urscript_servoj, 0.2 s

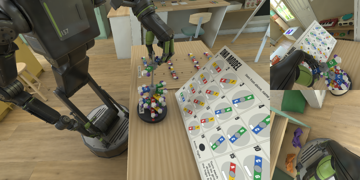R joints -34 18 -16 75 69 -20 39, 121 -144 545, 10 87 -48, 43 -47 -77, 96, tips 15 -12 123, 21 106 124, 4 106 125, -13 107 122, -28 104 102. L joints 105 28 -99 114 63 -74 92, 475 17 1070, 2 -12 -99, -100 5 -2, 11, tips 15 -35 123, 24 -61 124, 6 -62 124, -11 -43 56, -22 -42 51. Torso joints 461. Base. Camera 620 -331 1307, -41 57 -71, 85 52 -8
servoj([-0.5956, 0.3099, -0.2813, 1.3096, 1.2034, -0.3456, 0.6813]) # right
rq_move(0) # right
set_thumb([0.015, -0.012, 0.123]) # right
set_index([0.021, 0.106, 0.124]) # right
set_middle([0.004, 0.106, 0.125]) # right
set_ring([-0.013, 0.107, 0.122]) # right
set_little([-0.028, 0.104, 0.102]) # right
servoj([1.8301, 0.4862, -1.7254, 1.9916, 1.0950, -1.2890, 1.6065]) # left
rq_move(226) # left
set_thumb([0.015, -0.035, 0.123]) # left
set_index([0.024, -0.061, 0.124]) # left
set_middle([0.006, -0.062, 0.124]) # left
set_ring([-0.011, -0.043, 0.056]) # left
set_little([-0.022, -0.042, 0.051]) # left
set_torso([0.461])
set_base([0.000, 0.000, 0.0000])

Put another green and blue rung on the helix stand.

servoj([-0.5941, 0.3097, -0.2825, 1.3070, 1.2060, -0.3444, 0.6787]) # right
servoj([1.7504, 0.4808, -1.7895, 1.9982, 0.9759, -1.2364, 1.6487]) # left
rq_move(255) # left
set_thumb([0.017, -0.052, 0.117]) # left
set_index([0.022, -0.051, 0.121]) # left
set_middle([0.005, -0.055, 0.121]) # left
set_ring([-0.010, -0.042, 0.056]) # left
set_little([-0.021, -0.041, 0.052]) # left
set_base([0.000, 0.000, -0.0001])
